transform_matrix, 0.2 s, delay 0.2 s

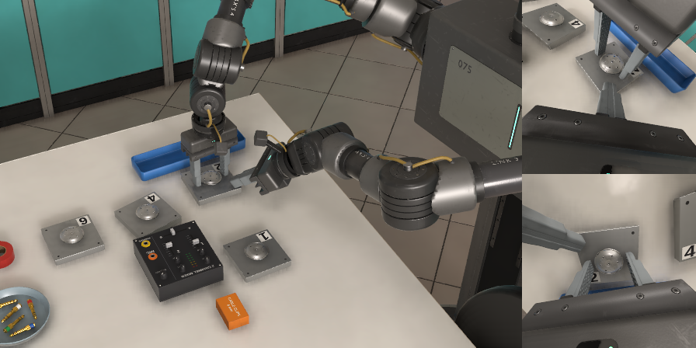R 523 -365 31, 0 0 -100, 100 -3 0, 57. L 485 -316 29, 47 -65 -60, -81 -59 0, 0. Camera 1250 864 1230, -44 -63 -64, -82 57 1
right matrix: 0.034 0.999 0.003 0.523 0.999 -0.034 0.000 -0.365 0.000 0.003 -1.000 0.031; gripper: 0.057
left matrix: 0.354 -0.808 0.471 0.485 -0.481 -0.590 -0.649 -0.316 0.802 0.003 -0.598 0.029; gripper: 0.000

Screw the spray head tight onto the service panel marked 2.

right matrix: -0.780 0.626 0.002 0.524 0.626 0.780 0.001 -0.366 -0.001 0.002 -1.000 0.030
left matrix: 0.363 -0.809 0.463 0.486 -0.498 -0.588 -0.637 -0.317 0.788 0.001 -0.616 0.019; gripper: 0.001
